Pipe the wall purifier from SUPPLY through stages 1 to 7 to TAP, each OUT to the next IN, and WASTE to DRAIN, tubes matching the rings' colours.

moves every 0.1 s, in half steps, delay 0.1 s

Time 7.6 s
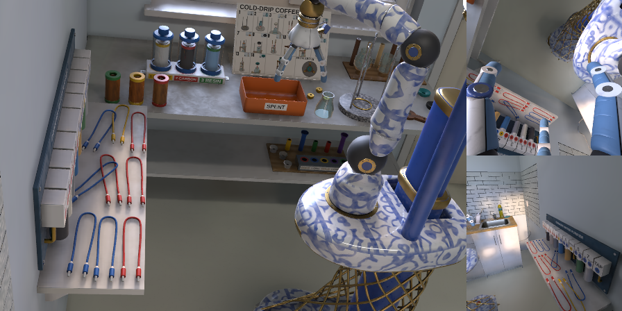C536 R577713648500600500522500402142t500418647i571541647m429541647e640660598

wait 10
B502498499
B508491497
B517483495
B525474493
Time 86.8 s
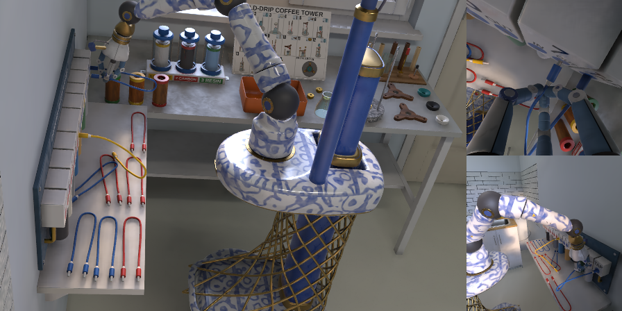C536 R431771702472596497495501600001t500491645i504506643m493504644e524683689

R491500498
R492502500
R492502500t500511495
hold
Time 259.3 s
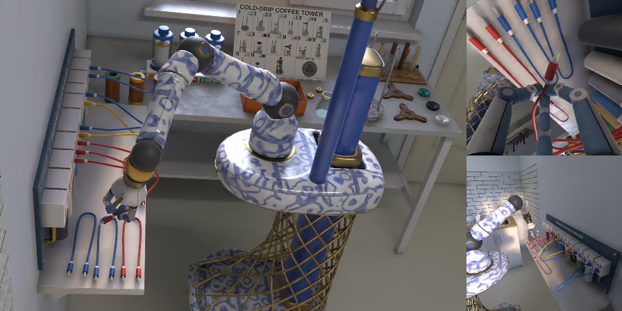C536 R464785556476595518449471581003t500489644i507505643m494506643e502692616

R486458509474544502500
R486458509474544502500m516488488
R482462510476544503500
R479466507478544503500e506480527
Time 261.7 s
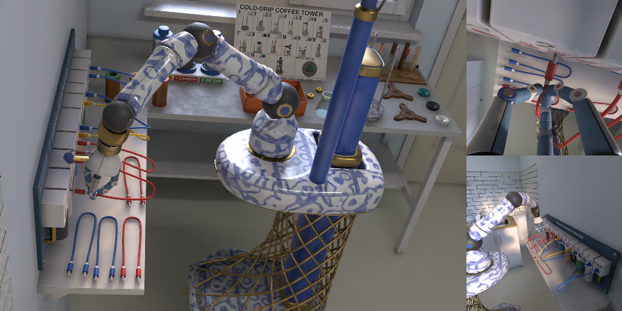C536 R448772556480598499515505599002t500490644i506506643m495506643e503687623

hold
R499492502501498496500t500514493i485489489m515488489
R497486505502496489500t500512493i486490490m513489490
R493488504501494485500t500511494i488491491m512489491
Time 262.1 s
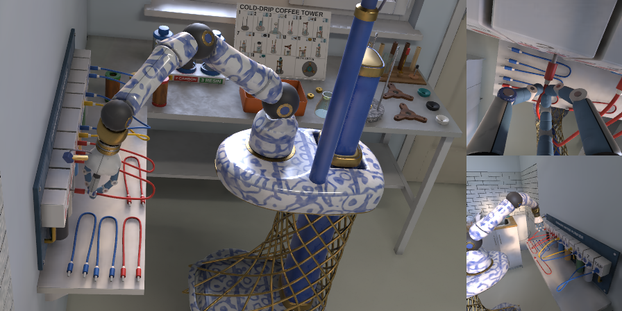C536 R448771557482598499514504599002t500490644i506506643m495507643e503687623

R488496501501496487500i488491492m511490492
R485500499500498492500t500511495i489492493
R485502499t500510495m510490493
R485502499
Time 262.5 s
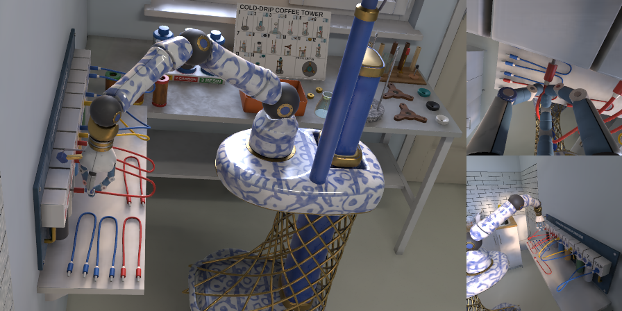C536 R447770557490599499512502599003t500489645i506506644m495507644e500692622

R490502500
R492500500i490492493
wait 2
Rt500510495m510491493
R494500501t500509496i492493494m508492494
R496500501t500501498i500498498m500496498
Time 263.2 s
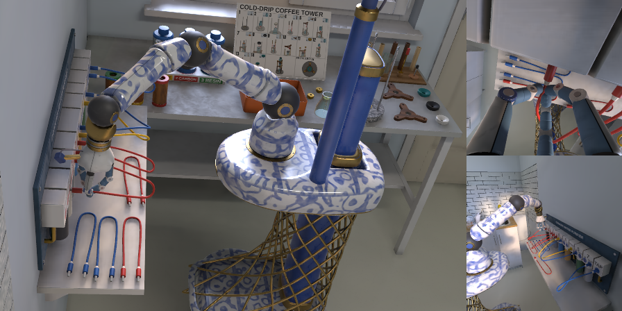C536 R446770557490599499512502599002t500489645i506506644m495507644e500693622

R498500500t500492501i510503502m490502502
Rt500488502i514506503m485505503
R498500500503496505500t500489502i514506504m485505503
R502500500507486513500i508504502m487504502
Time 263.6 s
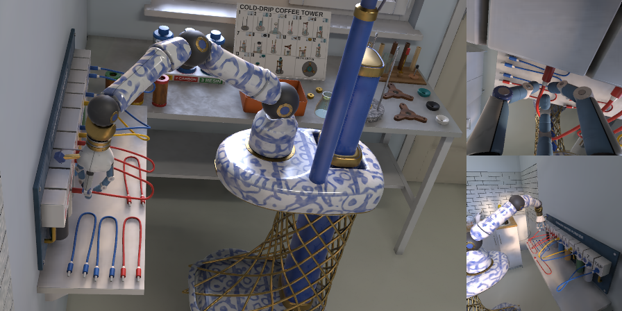C536 R445770557489599499512502599021t500480646i516509645m486510646e500692622

R501498498513476522500t500498500i503501501m495502501
R501498498517470529500m500500499
R500500498520466532500m502499500e522472491
R500500498520466532500i499500500
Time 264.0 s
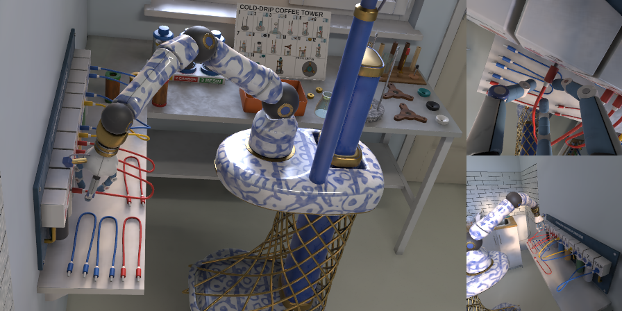C536 R445770557472596506494492600032t500476647i521511647m478512647e503688620

R500500498520466532500
R501500498522466532500m501500500
R501500498522464534500
R500500498520464534500
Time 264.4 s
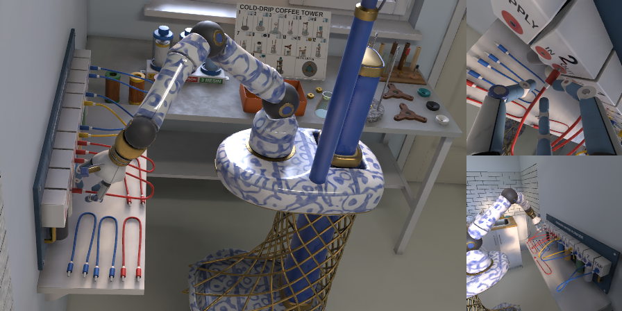C536 R444770557448585509473473592031t500476647i519513647m480511647e509682618

R500500500517466531500i501497499
R500502500517472527500e513490493
R498502500513478522500
R498502500510484516500
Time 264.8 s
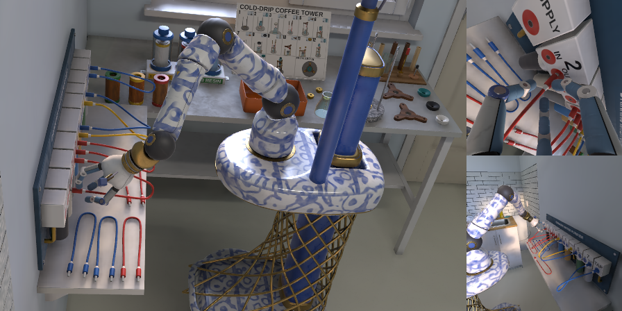C536 R444770556429570505460455580030t500476647i520511646m480512647e513678615

R500500500506490509500i500501501
hold
hold
R498500500
R498502499t500503500i497498500m503498500
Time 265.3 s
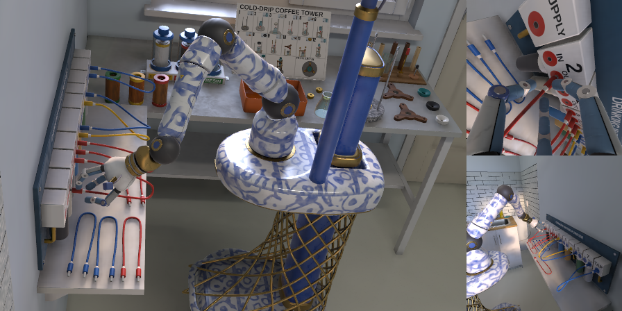C536 R444770556425566503458450576031t500476647i520512647m480512647e514678614

R498502499t500505500i495497500m505497500
Rt500505500i495497500
Rt500505500m505497500
R500502500t500505500i499499499m505497500
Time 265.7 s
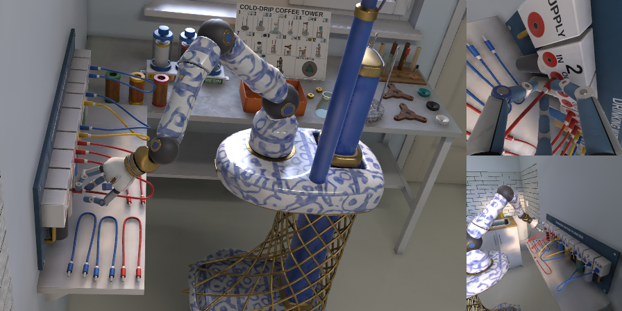C536 R443770556425566503458450576023t500481647i517510648m484510647e514678614

Rt500505500m505497500
Rt500505500m505497500
Rt500505500i499499499m505497499
Rt500505500m505497499
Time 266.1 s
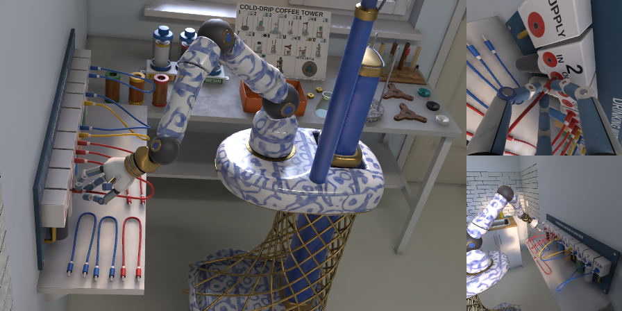C536 R443771556425566503458450576015t500487647i518511647m489506647e514678614

Rt500505500m501499499
Rt500504498i494496498m506497497
Rt500511494i484491493m515491491
Rt500517489i476486486m524486483
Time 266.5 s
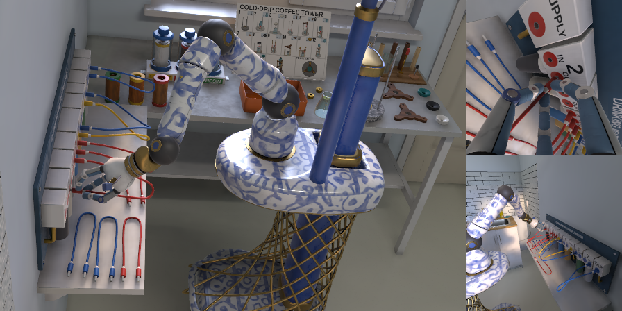C536 R443771556425566503458450576012t500490647i518511647m490506647e514678614

Rt500519488i473485483m526485481
R498502500500500500500i475485484
R494506501
R488506503i478487486
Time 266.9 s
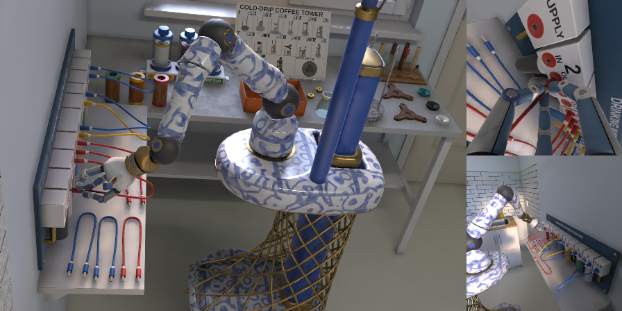C536 R443770556424565502459450576008t500491646i514509645m491506647e514678614

R482508502i478487487
R476508503
R474508504
R470510505
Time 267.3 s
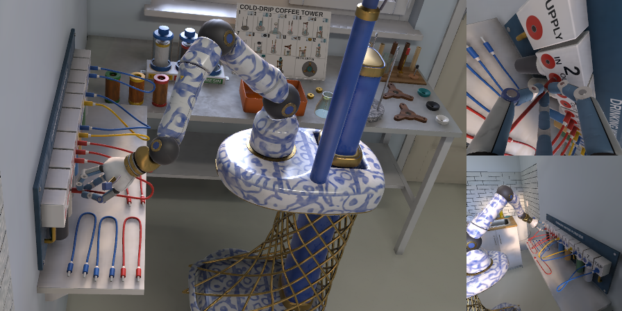C536 R443770555424565502459449576007t500491646i513508644m491505647e514679614

R468510503
R466510504
R470512503
R472512502
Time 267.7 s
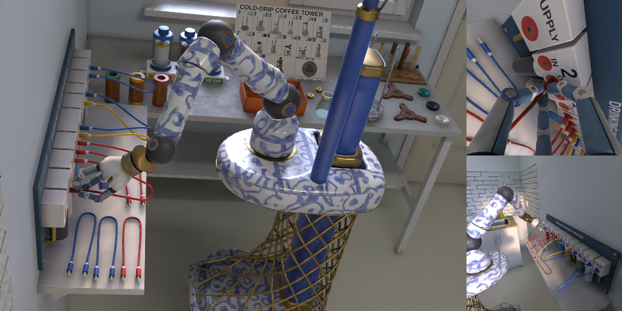C536 R441769556424565502459450576007t500490647i511506642m489503647e513679614

hold
Ri482490490
R472514504
hold
R474514504
R481514505
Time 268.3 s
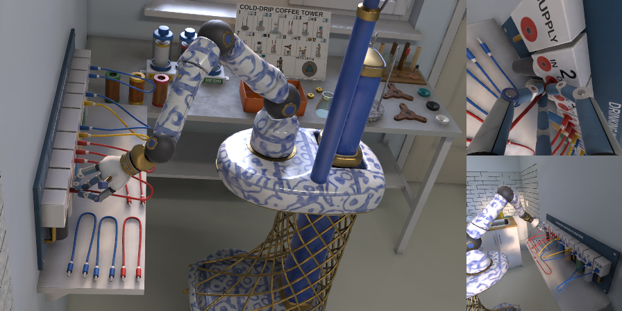C536 R440769555425566502458450576007t500490646i510506642m489504647e513680614

R487512505
R495512505
R503512503
R503510503
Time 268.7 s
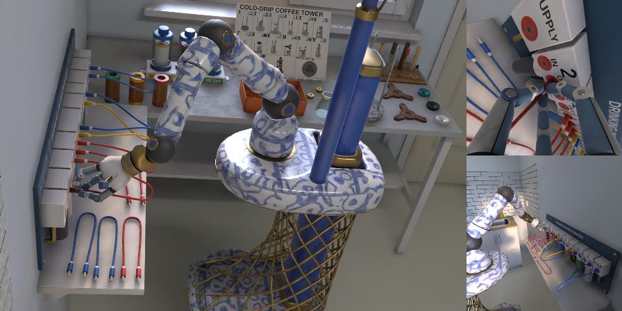C536 R441769556424565502459449576007t500490646i511507643m489504647e513679614

R503510503
hold
hold
R500500500500500500500
hold
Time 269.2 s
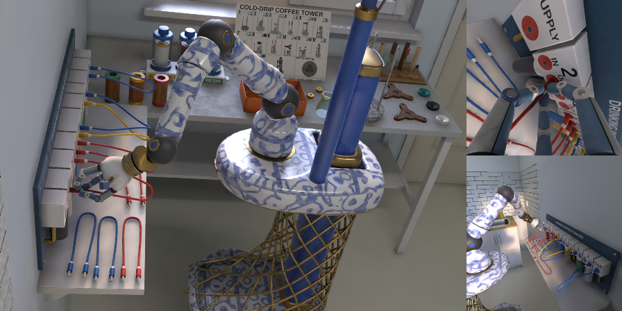C536 R441769556424565502459449576007t500491646i512507644m490505648e514679614

hold
hold
R500500500500500500500
hold
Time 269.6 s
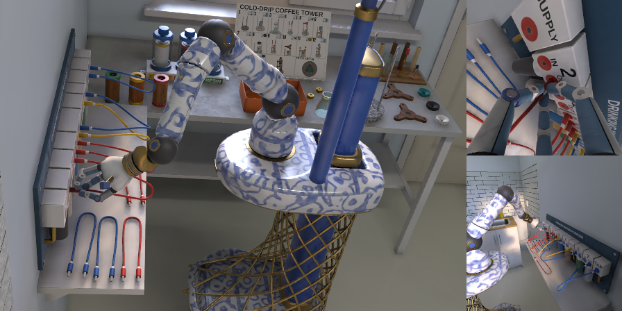C536 R441769555423564502459449576006t500491646i511507644m490505648e514679614

hold
hold
R500500500500500500500
hold
hold
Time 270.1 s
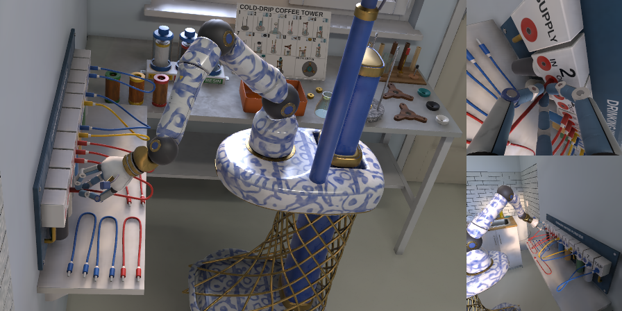C536 R441769555423563502460449576006t500491646i510507644m490505648e514679613

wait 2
R500502502t500517490i484490490m525486482
R503508503501502494500t500507495i492494496m514492490
R505512505502502491500t500495499i502500501m500501497
Rt500491500i506503503m494504499
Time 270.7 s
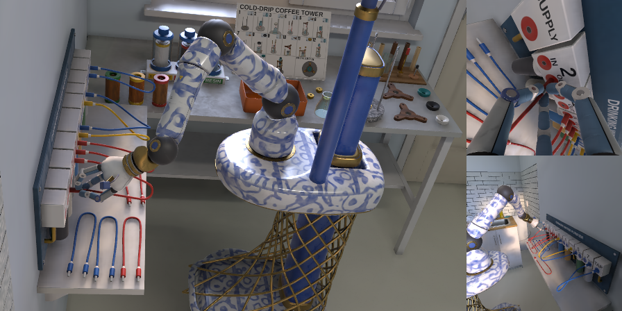C536 R441769556424564502460449576007t500490646i511506644m489505648e514679613

Rt500490501i506503503m493504499
Rt500493501i504503502
Rt500498501i502502502m497502501
Ri501501501m499500501
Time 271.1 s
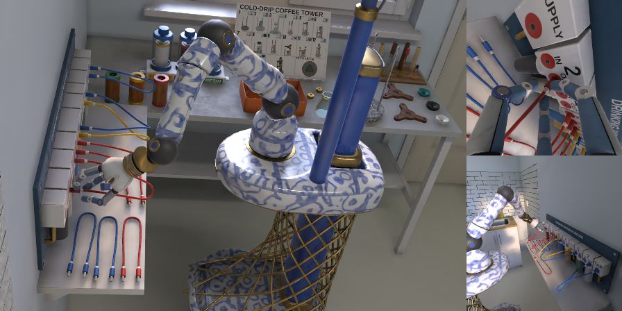C536 R442770556425566503459449576024t500480647i518510647m483510646e514679614

Rt500501500
Ri499500500
R502500501i499499500m501500500
R504498501i498499500
R506492501503498497500i497499499
R511482502508496490500
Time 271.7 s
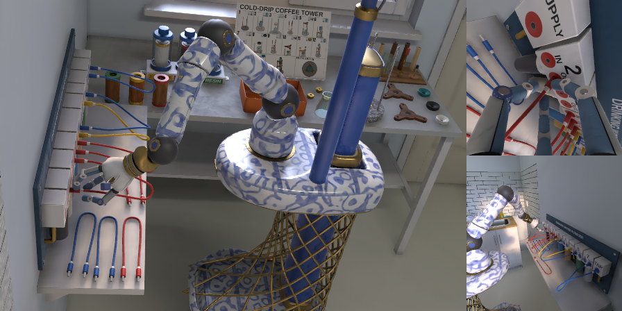C536 R442770556425566503459450576024t500481647i519511648m483510647e514678614

R518472500516492480500
R527462494525488467500
R535466484530482460500
R541480466527478459500
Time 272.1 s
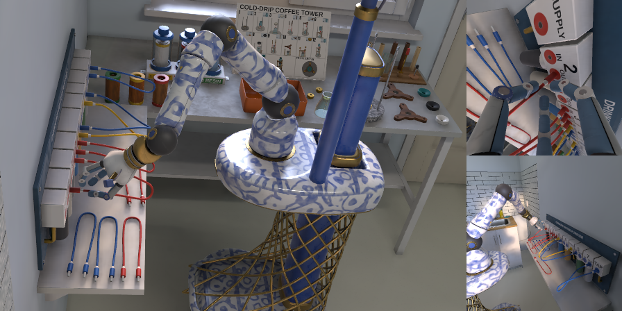C536 R446765556434575507448448567022t500481647i516510647m484510647e516676616

R544492451527474457500
R544496443525474457500
R541504445523472458500e471560455
R537514455518468461500
